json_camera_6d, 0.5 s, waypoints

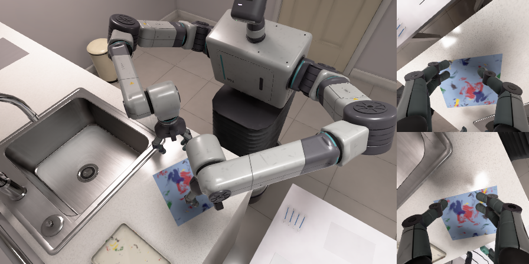R -80 51 812, 3 59 81, 95 -26 16, 52, tips 0 -37 145, 12 32 146, -12 32 146. L 28 196 712, 5 62 78, -95 28 -16, 52, tips 0 37 146, 12 -32 147, -12 -32 147. Camera 760, -4 -60 -80
{"right": {"position": [-0.080, 0.051, 0.812], "rotation": [-0.306, -0.765, 0.567, 0.952, -0.265, 0.157], "gripper": 0.052, "thumb": [0.000, -0.037, 0.145], "index": [0.012, 0.032, 0.146], "middle": [-0.012, 0.032, 0.146]}, "left": {"position": [0.028, 0.196, 0.712], "rotation": [0.318, 0.733, -0.602, -0.947, 0.281, -0.158], "gripper": 0.052, "thumb": [0.000, 0.037, 0.146], "index": [0.012, -0.032, 0.147], "middle": [-0.012, -0.032, 0.147]}}

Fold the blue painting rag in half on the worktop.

{"right": {"position": [-0.073, 0.076, 0.825], "rotation": [-0.598, -0.640, 0.482, 0.801, -0.496, 0.335], "gripper": 0.046, "thumb": [0.000, -0.033, 0.145], "index": [0.012, 0.032, 0.147], "middle": [-0.012, 0.032, 0.147]}, "left": {"position": [0.022, 0.208, 0.723], "rotation": [0.318, 0.732, -0.603, -0.947, 0.281, -0.158], "gripper": 0.045, "thumb": [0.000, 0.032, 0.145], "index": [0.012, -0.032, 0.146], "middle": [-0.012, -0.032, 0.146]}}
